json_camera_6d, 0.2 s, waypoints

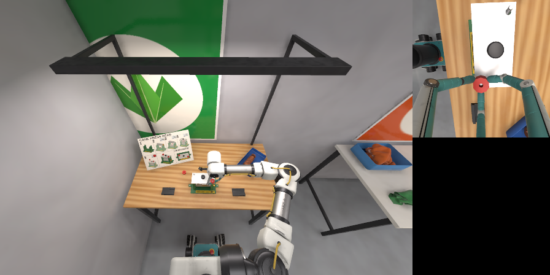R 45 313 991, 0 66 75, 55 -63 55, 28, tips 0 -21 199, 17 10 199, -18 10 199. Base. Camera 1116, 0 -66 -75
{"arm": {"position": [0.045, 0.313, 0.991], "rotation": [-0.837, -0.411, 0.361, 0.547, -0.631, 0.550], "gripper": 0.028, "thumb": [0.000, -0.021, 0.199], "index": [0.017, 0.010, 0.199], "middle": [-0.018, 0.010, 0.199]}, "base": [0.000, 0.000, 0.000]}

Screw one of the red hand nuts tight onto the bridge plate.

{"arm": {"position": [0.045, 0.312, 0.991], "rotation": [-0.335, -0.714, 0.614, 0.942, -0.256, 0.216], "gripper": 0.012, "thumb": [0.000, -0.011, 0.196], "index": [0.005, 0.003, 0.195], "middle": [-0.007, 0.004, 0.195]}, "base": [0.000, 0.000, 0.000]}
